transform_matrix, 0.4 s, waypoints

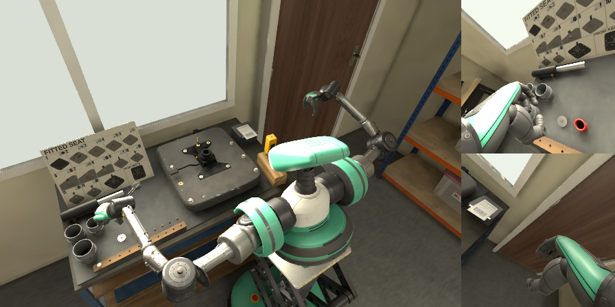R 496 -418 1053, 2 -14 -99, 99 -13 4, 55, tips 15 12 125, 21 82 126, 4 82 126, -13 83 122, -28 85 109. L 457 624 921, 4 3 -100, -79 -61 -5, 10, tips 17 -29 107, 18 -65 108, 6 -44 74, -10 -40 66, -21 -39 59. Base. Camera -296 558 1914, 60 -38 -71, -52 -85 2
right matrix: 0.138 0.990 0.023 0.496 0.981 -0.134 -0.139 -0.418 -0.134 0.041 -0.990 1.053; gripper: 0.055; thumb: 0.015 0.012 0.125; index: 0.021 0.082 0.126; middle: 0.004 0.082 0.126; ring: -0.013 0.083 0.122; little: -0.028 0.085 0.109
left matrix: 0.609 -0.792 0.037 0.457 -0.793 -0.608 0.026 0.624 0.002 -0.045 -0.999 0.921; gripper: 0.010; thumb: 0.017 -0.029 0.107; index: 0.018 -0.065 0.108; middle: 0.006 -0.044 0.074; ring: -0.010 -0.040 0.066; little: -0.021 -0.039 0.059
base: 0.000 0.000 0.000

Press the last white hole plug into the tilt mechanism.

right matrix: 0.138 0.990 0.022 0.496 0.981 -0.134 -0.139 -0.418 -0.135 0.041 -0.990 1.053; gripper: 0.056; ring: -0.012 0.083 0.122
left matrix: 0.895 -0.446 0.014 0.403 -0.446 -0.894 0.037 0.707 -0.004 -0.040 -0.999 0.869; thumb: 0.017 -0.028 0.107; ring: -0.010 -0.040 0.065
